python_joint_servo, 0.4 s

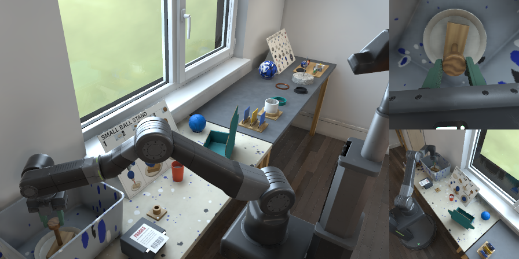R joints -41 66 37 0 77 88, 640 424 141, 1 0 -100, -73 -69 -1, 39. Torso joints 426. Base. Camera -146 806 976, 46 -72 -52, -84 -55 2
arm.servo_j([-0.722, 1.144, 0.639, -0.003, 1.352, 1.538])
arm.gripper.move(0.039)
torso.move(0.426)
base.move(0.000, 0.000, 0.000)

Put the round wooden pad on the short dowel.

arm.servo_j([-0.722, 1.141, 0.642, -0.004, 1.352, 1.538])
arm.gripper.move(0.060)
